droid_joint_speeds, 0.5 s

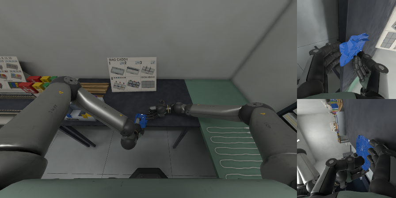R joints 67 37 -113 83 12 38 -118, 533 20 833, 1 98 -21, 0 -21 -98, 20, tips 0 27 111, 23 65 147, 0 64 147, -23 64 147. L joints 85 17 -132 122 -47 -72 0, 456 63 771, 70 -14 -70, 71 -1 70, 44, tips 0 41 145, 23 -22 146, 0 -21 146, -23 -20 146. Torso joints 707. Base. Head 0 49. Camera 133 -1 1431, 66 0 -75, 0 -100 0

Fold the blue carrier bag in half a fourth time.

[0.00, 0.00, 0.00, 0.00, 0.00, 0.00, 0.00, 0.84, 0.000, 0.000, 0.000, 0.000, 0.007, -0.002, 0.000, 0.000, 0.000, 0.000, 0.000, 0.000, -0.01, 0.01, 0.01, 0.01, -0.02, -0.01, 0.00, 0.79, 0.000, -0.024, 0.000, 0.000, 0.011, 0.000, 0.000, 0.010, 0.000, 0.000, 0.009, 0.000, 0.000, 0.000, 0.000, 0.000, 0.00, 0.00]
